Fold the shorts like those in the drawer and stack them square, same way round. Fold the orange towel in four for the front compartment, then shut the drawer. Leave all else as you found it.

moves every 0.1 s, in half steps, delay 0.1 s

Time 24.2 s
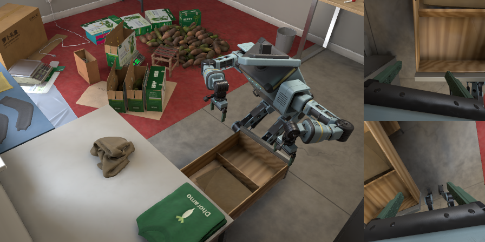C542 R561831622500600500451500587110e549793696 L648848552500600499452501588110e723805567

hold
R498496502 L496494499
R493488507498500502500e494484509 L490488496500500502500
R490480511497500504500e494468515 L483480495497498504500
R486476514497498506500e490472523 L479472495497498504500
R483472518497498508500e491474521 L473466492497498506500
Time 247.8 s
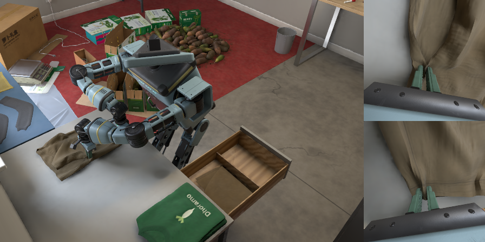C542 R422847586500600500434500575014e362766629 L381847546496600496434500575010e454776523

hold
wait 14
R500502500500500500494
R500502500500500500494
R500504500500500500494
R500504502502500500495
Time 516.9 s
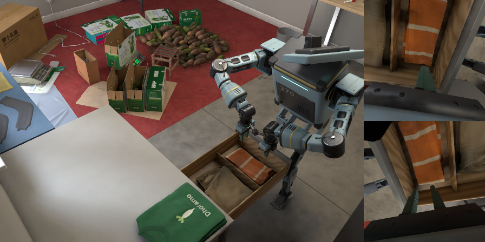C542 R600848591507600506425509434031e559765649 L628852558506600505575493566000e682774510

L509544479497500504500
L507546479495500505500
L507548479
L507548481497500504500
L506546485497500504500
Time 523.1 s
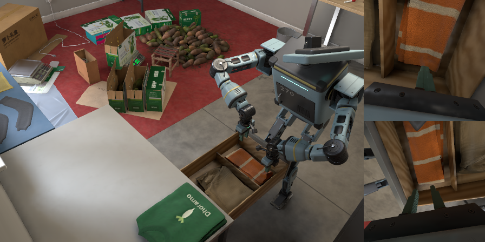C542 R600848591507600506425509434031e559764649 L633876550500600500575500566000e689785510

L504536503
L500536502
L500534500
L500530500
L500524500
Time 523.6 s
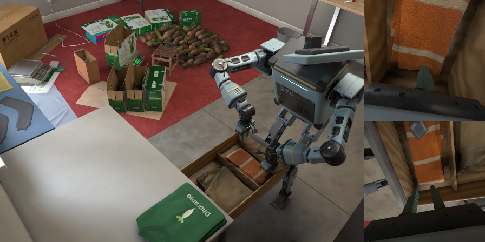C542 R600848591507600506425509434031e559764649 L634885550500600500575500566000e687790512

L500518500
L500514500
L502510502
L504504503
L505502505
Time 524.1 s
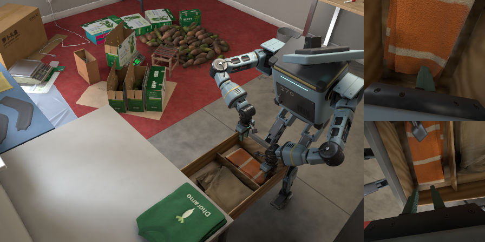C542 R600848591507600506425509434031e559764649 L634889550500600500575500566000e687793513

L507502505
L507502505
L507502505
L505502505
L503502505
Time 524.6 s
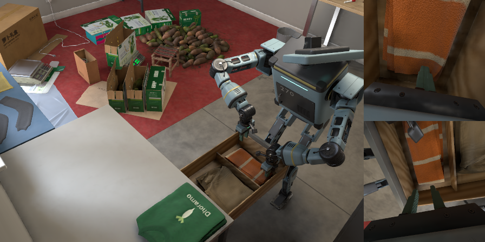C542 R600848591507600506425509434031e559764649 L636889552500600500575500566000e688793513

hold
L502500502
hold
hold
L500490500
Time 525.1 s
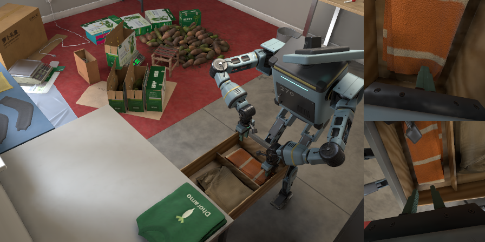C542 R600848591507600506425509434031e559764649 L636889552500600500575500566000e688793513

L500478500
L498464500
L498452502e500470488
L498444502e500464486
L500444502
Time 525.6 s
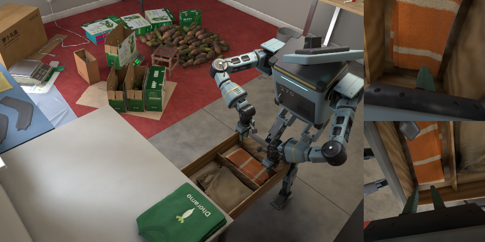C542 R600848591507600506425509434031e559764649 L636880553500600500575500566000e688789511

L500446502
L500448502
L500458502
L500470502
hold
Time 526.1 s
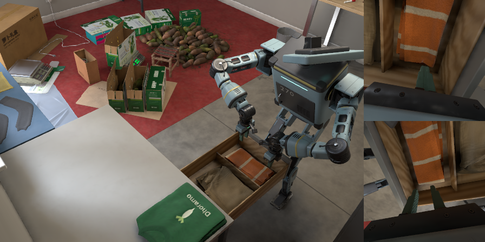C542 R600848591507600506425509434031e559764649 L636867553500600500575500566000e690782508

L500496500
L500500500
hold
R502500500498500500469 L500498500500500500540
R506500501 L500494500500500500540
R512498504496500501500 L500488498500500500540
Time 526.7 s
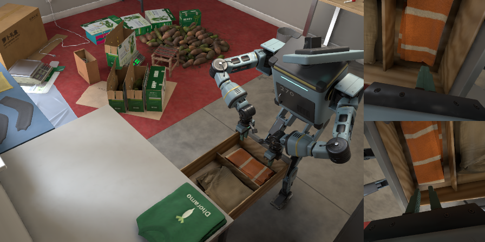C542 R600848591507600505425509434014e559764649 L636865553500600500575500566004e690781508

R517496505496500501500 L502480498500500500540
R521496507494500501500 L505476497500500500534
R525496508491500503500 L505470497
R531496511491500503500 L505466497e505474493
R535494512489500502500 L505460495
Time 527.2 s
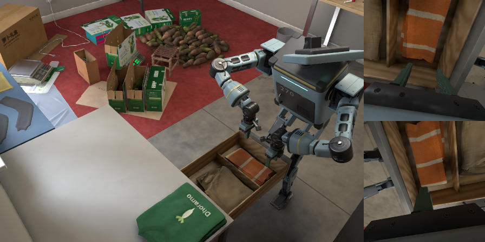C542 R606847593505600499425503434000e559764650 L636859553500600500575500566060e691778507

R539494512489500502500 L505456495
R542494513488500502500 L507452495
R546494514488500502500 L507448495
R546494514488500502500e506504487 L507448493
R546498514488500502500e507506483 L507450493
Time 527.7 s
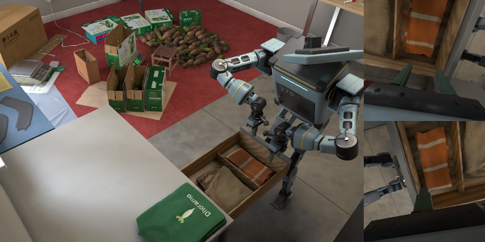C542 R617845596503599488425494434000e559765649 L638846551500600500575500566060e694770504

R544502513486498502500 L508458491
R542506513488498502500 L509464491
R541508513487498504500 L510470489
R541514513487498504500 L512478490
R537516510488500502500 L512482488
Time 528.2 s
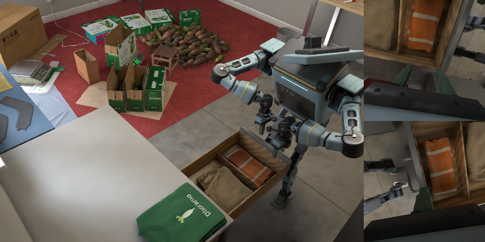C542 R629846599500597476426484434000e561769644 L640836549500600500575500566060e698764503

R533518509490500500500 L512482486
R525524508491498503500 L512482486e519484497
R517532505493498503500 L512482488e514482498
R510536502496500501500 L512484488
R504538501 L512486488
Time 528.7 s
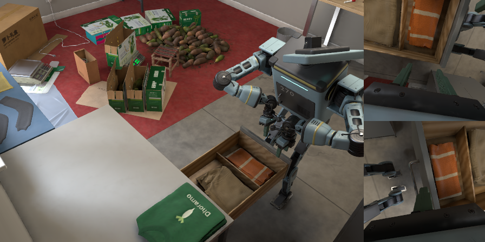C542 R636853601499595468427477436000e565779640 L643831546500600500575500566060e704761501

R500536498498500502500 L510484489
R498534498 L508488491498502500500
R498528500e504512501 L507490493
R498524500 L507492493
R498520500 L505494495
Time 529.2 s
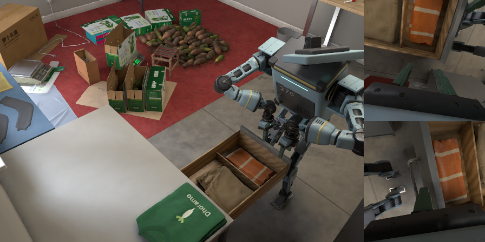C542 R636862601498594467427476436000e566785641 L646828543500600500575501566060e708759501

R500516500 L503496496
L502496498
hold
hold
hold
R496500497
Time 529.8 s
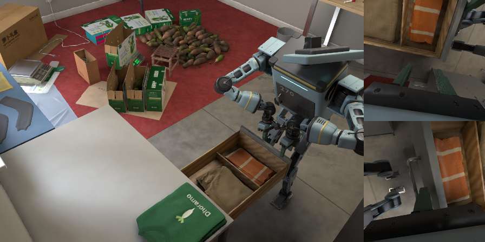C542 R636864601498594467427476436000e567787641 L647827542500600500575500566060e709758500

R494500497500500502500
R493500495497500504500
R491500492
R489502490498500502500
R489500490497500504500
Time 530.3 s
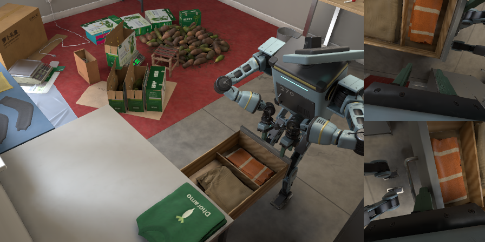C542 R634864600497594466428474436000e567787641 L647827542500600500575500566060e709758500

R488502488
R484502485497502504500
R482502483495502505500
R482502483
hold
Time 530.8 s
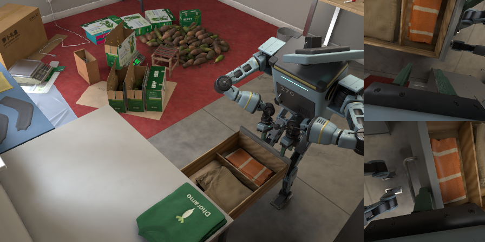C542 R633864599495593465428472437000e567787641 L647827543500600500575501566060e709758500

hold
hold
R486502486
R482502483497500506500
R479502480495500505500
R477502478495502505500
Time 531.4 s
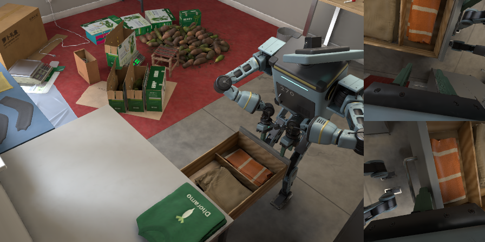C542 R632864598495593465428472436000e566786641 L647827543500600499575501566060e709758500

R476502476495502507500e499490496
R474502476494500509500e501490494
R474502476495500507500e501492496
R472500473493502507500 L498502498
R468500471492502509500
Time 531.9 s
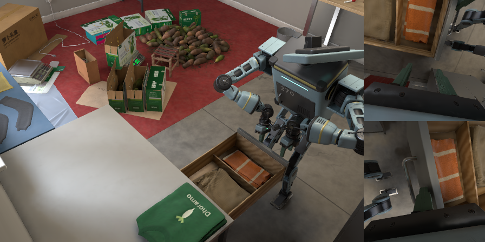C542 R628865595491592463429468437000e566784641 L647827543500600499575501566060e709758500

R465500468492502509500
R463500466492502511500
R463500466492502511500
R461500465492500511500
R461500463492500511500e499488494
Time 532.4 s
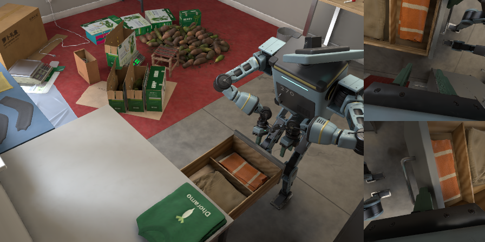C542 R622865589486590459430461439000e566783641 L647827542500600499575501566060e709758500

R458500461492502513500e501488492
R458500461492502513500e501492494
R454500458492502513500e501494496
R456500459492502513500e499494496
R454500458492502513500e501494494
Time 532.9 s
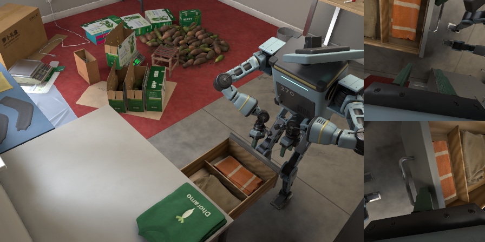C542 R614865582479587455433453442000e566781640 L647827542500600499575501566060e709758500

R456498459490500513500e501494494
R456498459490500513500
R456498459492502513500
R454498458492502513500
R456498459492500511500
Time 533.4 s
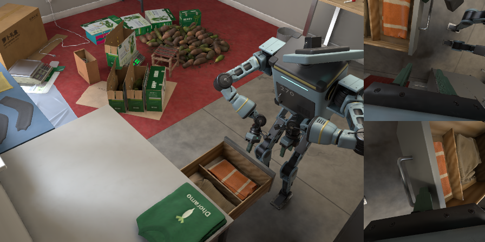C542 R605865574471582451437445445000e566781639 L647827542500600499575501566060e709758500

R456498461492500511500
R456498459492502511500e504496490
R454498458492502511500e506494489
R454498458492500511500
R456498459492500511500
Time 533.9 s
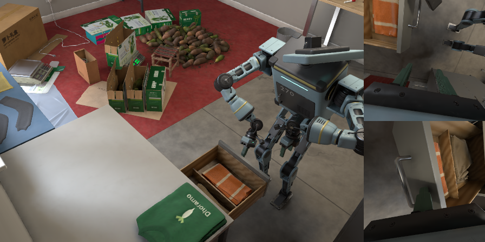C542 R596866566464577447441438449000e567780637 L647827542500600499575501566060e709758500

R456496461492502509500
R456496459494502509500
R454496458494502509500
R454496458494500509500e506496487
R456496459494500509500e506496487
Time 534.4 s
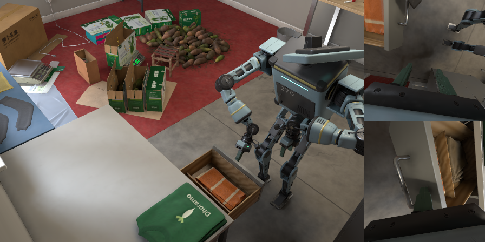C542 R586866558459573445445432452000e568781636 L647827542500600499575501566060e709758500

R456496459494502509500e508500487
R456496459495502507500e508502489
R456496459495500507500e508502489
R456496461495500507500e508502489
R458496461495500507500e510502487
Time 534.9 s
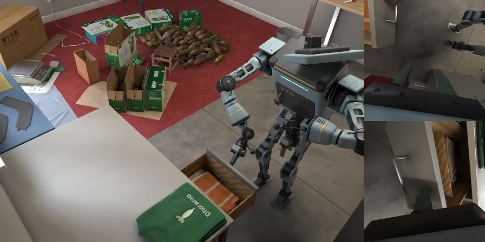C542 R577866549455569443448428454000e570781633 L647827542500600499575501566060e709758500

R459496463495500507500e510504487
R463496466495500507500e510504487
R465496466495502505500
R465496468495502505500
R467496468495500505500
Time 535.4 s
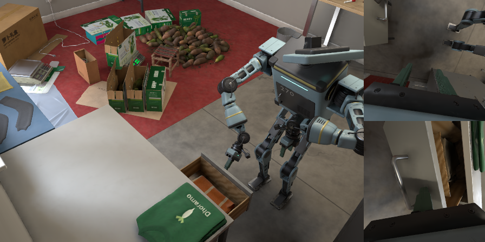C542 R568867542452566442450425456000e572782630 L647827542500600499575501566060e709758500

R470496471497500506500
R472496473497500506500
R474494476
R476494476495500505500
R477494478
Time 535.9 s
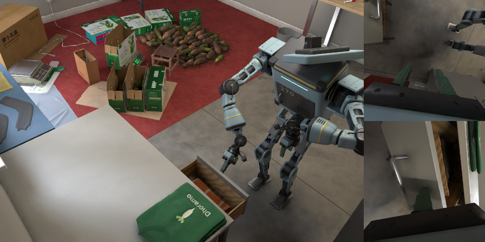C542 R563867537450564441452423458000e574784628 L647827542500600499575501566060e709758500

R479494478
R481494481497500504500
R482494483
R486494486
hold
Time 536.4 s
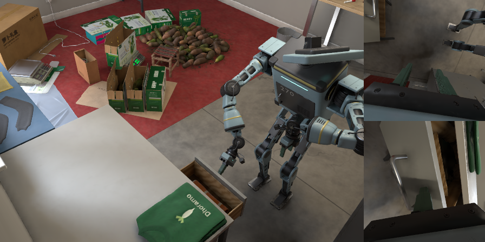C542 R559867534449563441452422459000e576785627 L647827542500600499575501566060e709758500

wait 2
R493494491
R495494493 B501500500
B502500500
R499494496 B504500500
R500496498 B505500500
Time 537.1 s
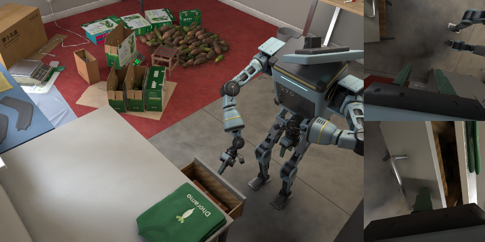C542 R559867534449562441453422459000e575785626 L646827542500600500575501566060e709758500

R502496498 B506500500
R502496500e500494498 B506500500
R504496501 B507500500
R506496503 B509500500
R507496505 B510500500
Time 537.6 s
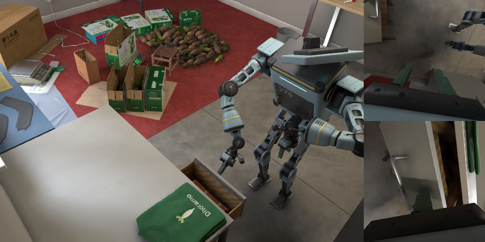C542 R559867534449562441453422459000e572784625 L644827540500600500575501566060e706758498

R509496506 B511500500
R511496508 B512500500
R511496508 B513500500
R513496508 B513500500
R513496510 B514500500
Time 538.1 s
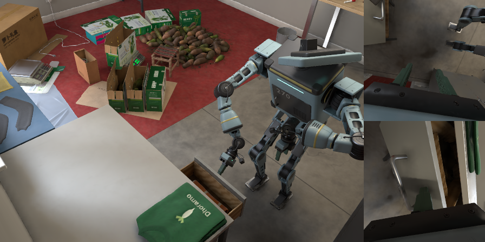C542 R559867534449562441453422459000e566784623 L639827536500600500575501566060e702758494

R515496510 B514500500
R515498510e498496502 B515500500
R516498513 B516500500
R518498513 B517500500
R518498513 B517500500
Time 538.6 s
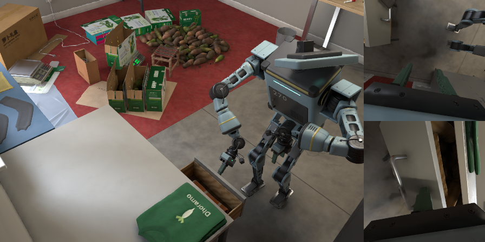C542 R559866534449562441453422459000e559784620 L633827530500600500575501566060e696758489

R516498513 B517500500
R516498513 B517500500
R518498513 B517500500
R518498513e498498502 B517500500
R518500515e500498498 B517500500
